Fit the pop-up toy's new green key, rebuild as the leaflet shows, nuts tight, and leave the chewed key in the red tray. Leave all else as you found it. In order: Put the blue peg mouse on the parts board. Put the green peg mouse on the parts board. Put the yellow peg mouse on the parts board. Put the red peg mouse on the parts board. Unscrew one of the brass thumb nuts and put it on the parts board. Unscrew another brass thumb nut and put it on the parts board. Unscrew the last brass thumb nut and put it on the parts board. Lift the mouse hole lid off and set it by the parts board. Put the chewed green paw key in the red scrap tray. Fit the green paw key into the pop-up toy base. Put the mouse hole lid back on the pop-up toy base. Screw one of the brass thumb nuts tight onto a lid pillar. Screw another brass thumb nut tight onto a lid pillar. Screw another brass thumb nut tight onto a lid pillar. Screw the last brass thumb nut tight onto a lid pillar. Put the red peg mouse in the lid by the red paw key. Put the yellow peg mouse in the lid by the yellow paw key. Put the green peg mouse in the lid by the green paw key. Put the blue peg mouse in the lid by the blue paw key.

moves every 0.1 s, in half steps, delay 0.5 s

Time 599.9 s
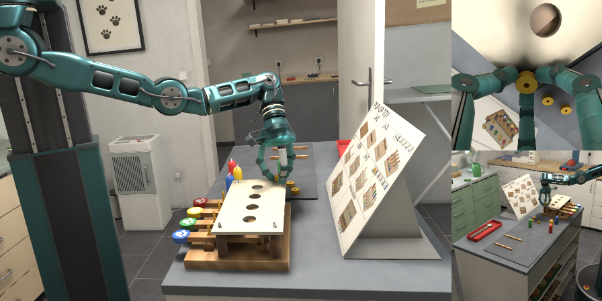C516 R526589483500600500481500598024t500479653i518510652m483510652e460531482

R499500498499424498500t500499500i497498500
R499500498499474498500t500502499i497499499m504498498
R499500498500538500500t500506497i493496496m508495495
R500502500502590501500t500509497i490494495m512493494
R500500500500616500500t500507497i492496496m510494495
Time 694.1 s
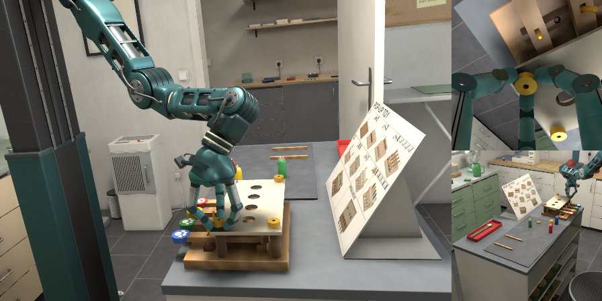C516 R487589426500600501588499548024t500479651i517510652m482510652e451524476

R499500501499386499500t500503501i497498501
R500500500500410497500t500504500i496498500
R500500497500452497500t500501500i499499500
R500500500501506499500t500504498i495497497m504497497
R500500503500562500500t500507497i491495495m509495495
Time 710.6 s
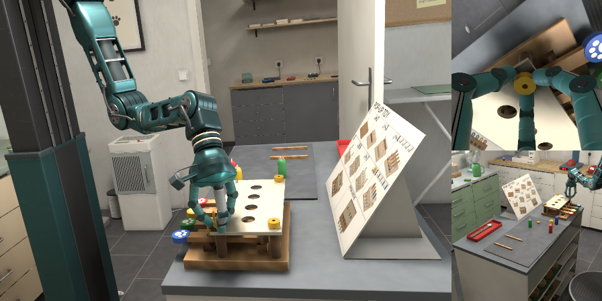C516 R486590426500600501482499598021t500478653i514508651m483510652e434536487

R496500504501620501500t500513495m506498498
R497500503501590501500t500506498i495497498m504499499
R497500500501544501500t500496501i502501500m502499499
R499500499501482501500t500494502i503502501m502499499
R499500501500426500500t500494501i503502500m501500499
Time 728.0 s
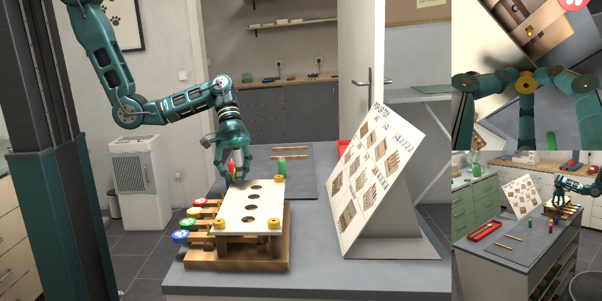C516 R498589488501600500492500600020t500481652i516509651m485509652e431540508

R499500501500388500500t500498500i502501500m498501500
R500500500500386500500t500498500m498501500
R500500497499386499500
R501500499500386497500t500502501i498499501m501499501
R500500500500388497500t500504500i497498500m503498500
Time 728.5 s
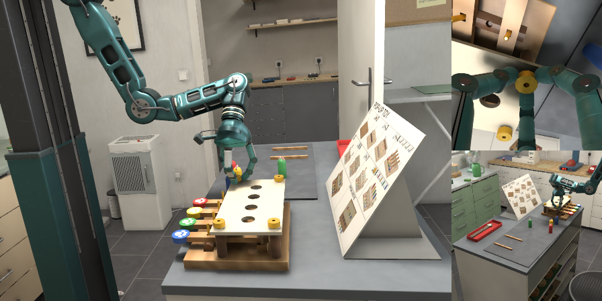C516 R498589488500600501530499595023t500480652i517510652m484509652e437538508

R500498500500396497500t500505500i496498500m504498500
R500498500500434497500t500502499i498499499m502499499
R501498499501482499500t500505498i494496497m506496497
R500500500501540499500t500508496i488493494m511494494
R500502500500586500500t500509496i487493493m512493494
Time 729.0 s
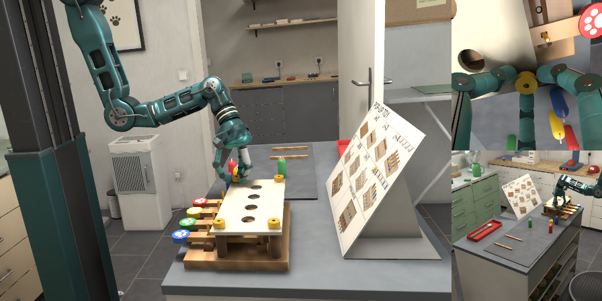C516 R498589488499600500434499575027t500477652i519511652m482511652e422542508

R500500500500608500500
R500500500500614500500i489494494m510494495
R500500500500614500500t500509496
R500500500499614501500i490494495
R500500500500612503500
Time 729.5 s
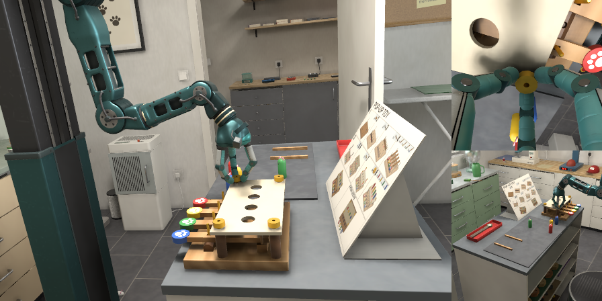C516 R498589488500600500411500546020t500481652i516509652m484509652e418542508

R500498500501606501500t500507497i492495496m508495496
R500498500500568500500t500502499i497498499m503498499
R500500500499520501500t500499500i501500500m499500500
R500500500501458501500t500499500m499501500
R497500500501412501500t500498500i501501500m498501500
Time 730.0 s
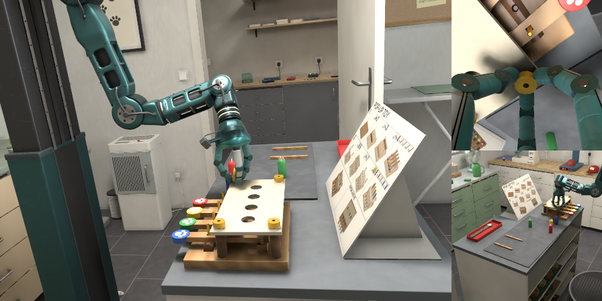C516 R498589488501600500481500598019t500481652i515509651m485509652e430540508

R497500500500390500500t500498500i502501500m498501500
R500500500499386499500t500497500m497502500
R500500500500386497500
R500500500501386499500t500502500i498499500m502499500
R500500500501386499500t500505500i496498500
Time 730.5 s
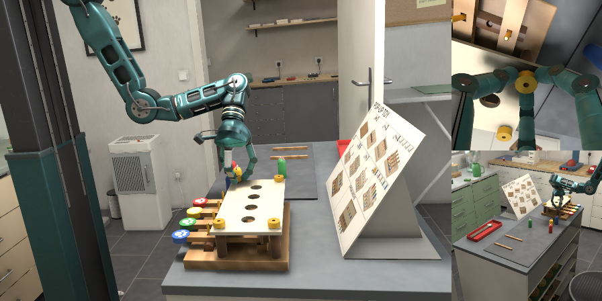C516 R498589488500600500530500596023t500479652i517510652m484509652e437538508

R501498499500396497500
R501498499500434497500t500501500i499500500m500500501
R501498499500482497500t500503498i496497497m504498498
R500500500501540499500t500506497i490494495m509495496
R499502501500586500500i492495496m508495496
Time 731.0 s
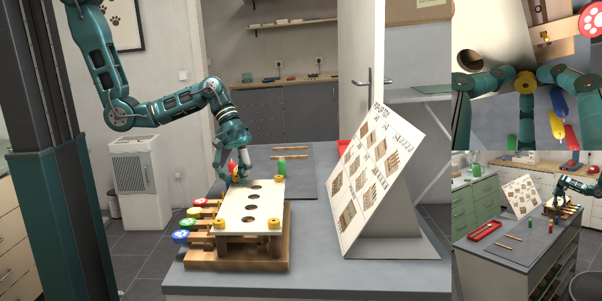C516 R498589488499600501434499575028t500477652i519511652m481511652e422542508

R501500501500608500500
R501500501500614500500t500506497i492495496m508495496
R501500501500614500500t500507496i491495495m509495495
R501500499499614501500t500508497i490494495m510494495
R501500499500614503500i491494495
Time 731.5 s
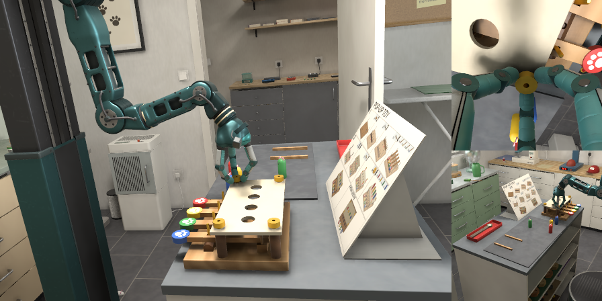C516 R498589488500600500411500546021t500481652i516509652m484509652e418542508

R501500499501606501500t500506498i493496497m507496497
R500500500500568500500t500502499i498499499m502499499
R500500500499520501500t500499500i501500500m499500500
R500500500501458501500t500498500m499501500
R500500500501412501500t500498500i501501500m498501500
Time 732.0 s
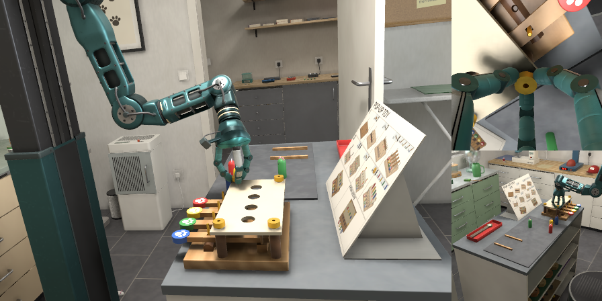C516 R498589488501600500492500600020t500481651i515509651m484509652e430540508

R497500500500390500500t500498500i501501500
R500500500500386500500t500499499
R500500500500386500500
R500500500500388497500t500501501i499499501m501499501
R499500499500388497500t500502502i497498501m503498501
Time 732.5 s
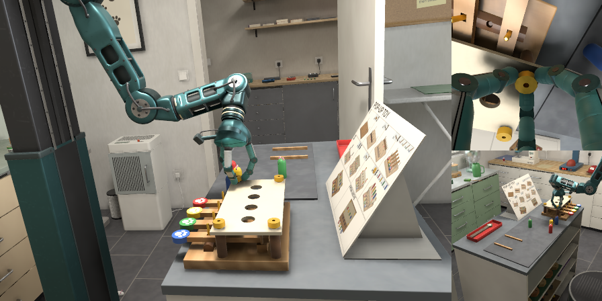C516 R498589488500600500530500596023t500479652i517510652m483510652e437538508

R499500499500394497500t500502501
R501500499500434497500t500505500m503498500
R501498499500476497500t500503499i496497498m504497498
R501500499501496499500t500506497i491495495m509495495
Rt500508495i486492492m513492492
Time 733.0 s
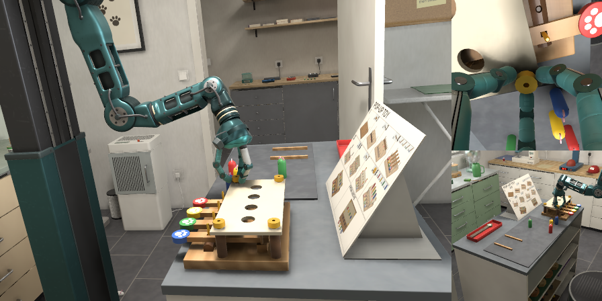C516 R498589488499600500435499576026t500478651i518511652m482510652e422542508

Rt500507497i489493494m510494495
R503498500500508500500t500508497i488493494m512493494
R501498501501546501500m511494494
R500498500500586503500
R501498501499608501500t500508496
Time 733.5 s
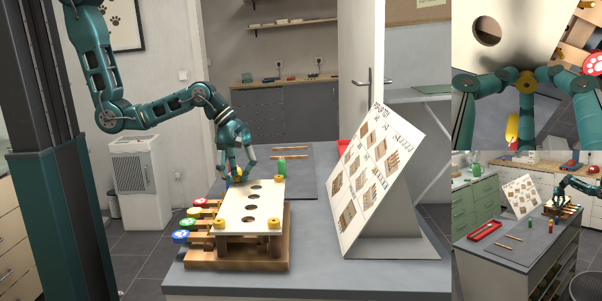C516 R498589488501600500406501535021t500481652i517510653m484509653e417542508

R501498501499614501500
R500498500500614500500
R500498500500614500500
R500498500499614501500
R500498500499606501500t500506498i491495496m508495496
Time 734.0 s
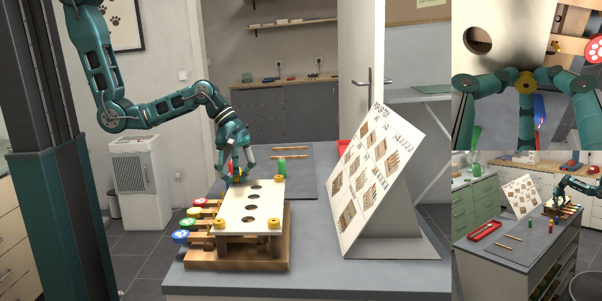C516 R498589488500600501421499562019t500481652i515509652m485509652e419542508

R500498500499568501500t500502499i497498499m503498499
R500498500500520500500t500499500i501500500m499500500
R497498500501460501500t500499500i501501500m499501500
R497498500501412501500t500498500i501501500m498501500
R500500500500390500500t500498500i502501500m498501500
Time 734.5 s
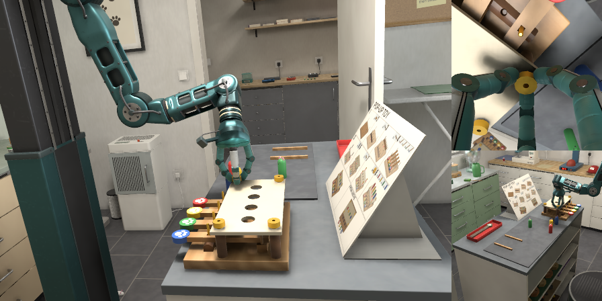C516 R498589488500600500512500599019t500481652i515509652m485509652e434539508

R500500500501386499500t500497499i503502499m497502499
R500500500501386499500
R500500500500386497500t500502500i496498499m503498500
R499500499500388497500i496498500m503498501
R499500499500396497500
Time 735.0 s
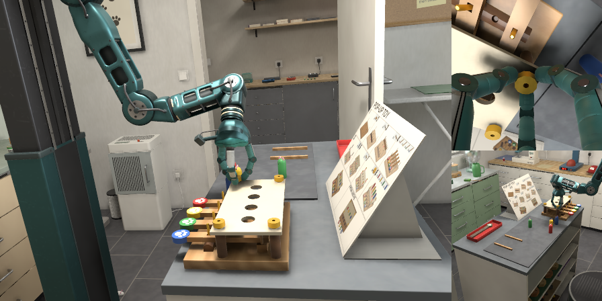C516 R498589488499600500511500599024t500479652i517510653m483510653e435539508

R500500500500432497500t500504500i497499500m503498500
R501500499500482497500i501500500m500500499
R500500500500542500500t500499500i499499499m502499499
R500500500501586501500t500502499i493496497m507496497
R501500501500608500500t500506497i490494495m511494495
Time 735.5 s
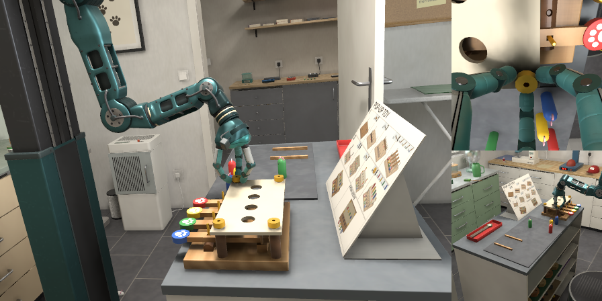C516 R498589488499600500421499561024t500478652i517510652m483510652e420542508

R501500499500612500500t500510496i488493494m513493494
R501500499499614501500
R501500499499614501500
R500500500499612501500
R499500499500604500500t500507497i492495496m509495495
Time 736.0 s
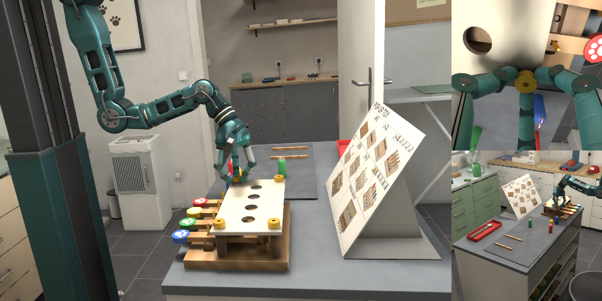C516 R498589488500600501422499562022t500479652i516509652m484509652e419542508

R499500499500568500500t500502499i497498499m503498499
R499498499500520503500t500499500i501500500m499500500
R497500500501458501500t500498500i501501500m499501500
R497500500500412500500t500498500i501501500m499501500
R497500500500390500500t500497500i502501500m498501500
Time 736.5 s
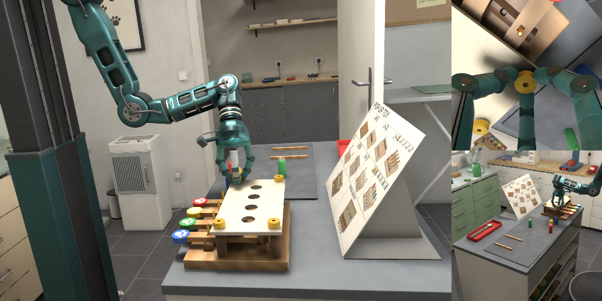C516 R498589488501600500512500599020t500480652i515509652m485509652e434539508

R500498500500386500500i503501500m498501500
R500500500501386499500t500499500m497502500
R500500500500386497500t500502500i498499500m503498500
R500500500500386497500t500504500i496498500
R503498500500394497500t500504500
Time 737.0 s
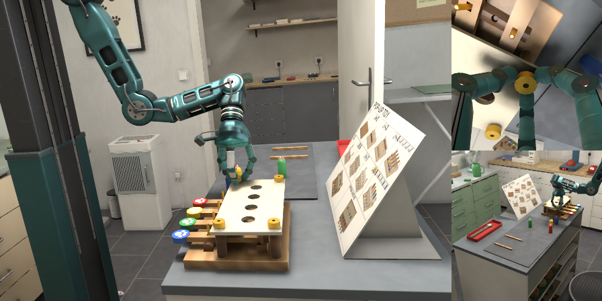C516 R498589488500600500512500599024t500478652i517510652m483510653e434539508

R503498500500432497500t500499500i499500500m501499499
R501500499500482497500t500503498i495497497m505497497
R500500500501540499500t500506497i491495495m510494495
R500500500500586500500t500508497i489493494m512493494
R500500500500608500500t500508497m512493494
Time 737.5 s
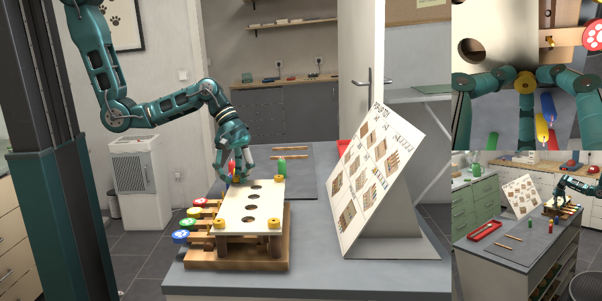C516 R498589488499600500421499561025t500478652i517510652m483510653e420542508

R500500500500614500500
R500500500500614500500
R500500500499614501500
R500500500499614501500
R500498500499606501500t500505498i492495496m509495496
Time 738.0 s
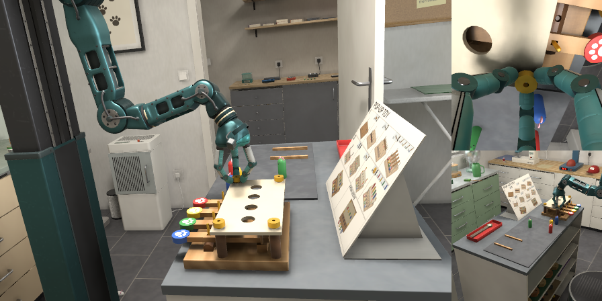C516 R498589488500600501421499562020t500480651i516509652m485509652e419542508

R499498499501568501500t500502499i497498499m503498499
R497500500501520501500t500499500i501500500m499500500
R497500500501458501500i501501500m499501500
R499500501500412500500t500498500i501501500m498501500
R499500501500390500500t500497500i502501500
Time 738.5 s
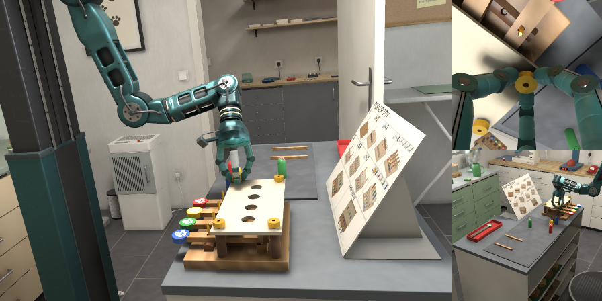C516 R498589488501600500513500599020t500480651i516509652m485509652e434539508

R500498500500384500500
R500498500499384499500m499501500
R500500500500386497500t500501501i498499500m502499500
R500500500500386497500t500503501i497498500m503498500
R501498499500394497500
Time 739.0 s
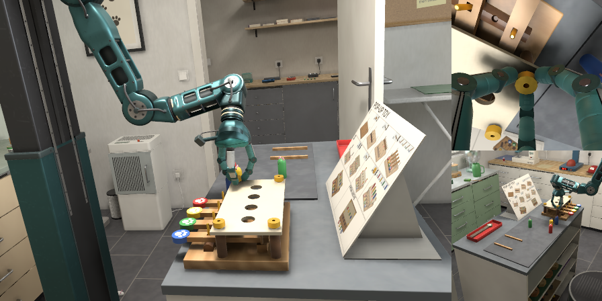C516 R498589488500600501512499599024t500479651i517510652m483510653e434539508

R501498499500434497500t500505500i500500501
R501500499500482497500t500502499i497498499m503498499
R500502500501540499500t500505497i492496496m508495495
R500502500501586501500t500507496i487493493m513493493
R500500500500610500500t500508496
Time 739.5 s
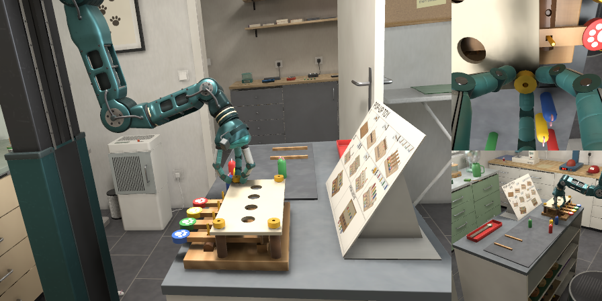C516 R498589488499600500421499561025t500477652i517510652m483510653e420542508

R500498500500614500500
R500498500500614500500
R500500500499614501500
R500498500499614501500
R499498499499606501500t500506498i492495496m509495496
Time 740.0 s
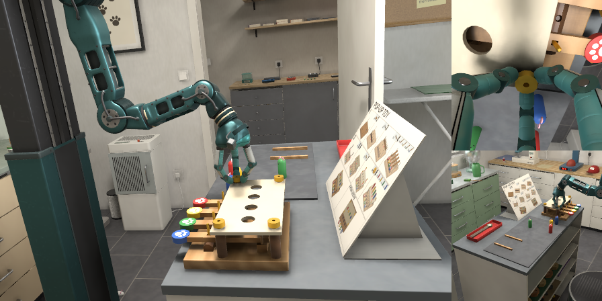C516 R498589488500600501421499562020t500480652i516509652m485509652e420542508

R497498500500568500500t500502499i497498499m503498499
R497498500501518501500t500499500i501500500m499500500
R499500501501458501500t500498500
R499500501500412500500t500498500i502501500m499501500
R497500500500390500500t500498500i502501500m498501500
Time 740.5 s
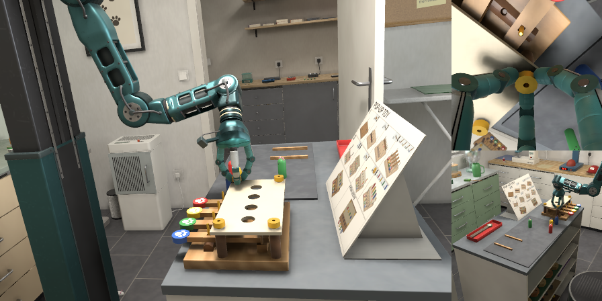C516 R498589488501600500512500599020t500480651i516509652m485509652e434539508

R497498500500384500500t500498500
R500498500499384499500t500499500
R501500499500386497500t500501501i498499500m503498500
R501500499500386497500t500503501i496498500
R501498499500394497500t500503501
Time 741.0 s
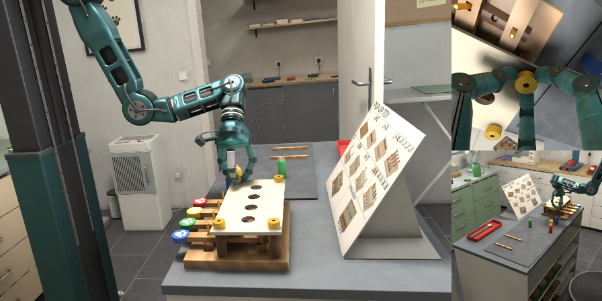C516 R498589488500600501512499599024t500478652i517510652m483510652e434539508

R501498499500432497500t500505500m501500500
R503498500500474497500t500503499i497498499m505497498
R500500500t500505497i492496496m510494495
R500500500t500506496i489494494m513492493
R500500500501508499500t500505497i491495495m510494494
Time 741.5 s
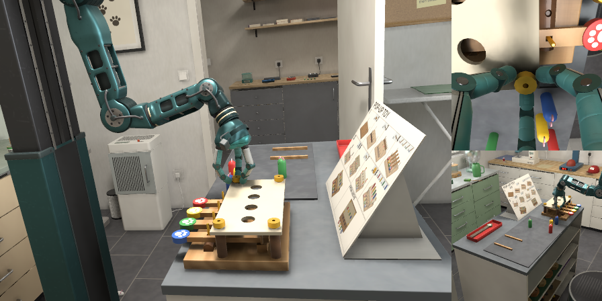C516 R498589488499600500421499561024t500478652i518510652m484509653e420542508

R500500500500544500500m510495495
R499500499500586500500
R500498500500608500500i491495496m510495495
R500498500500614500500t500506497i490495495m512494494
R500500500500614500500t500507497i488494494m513493493
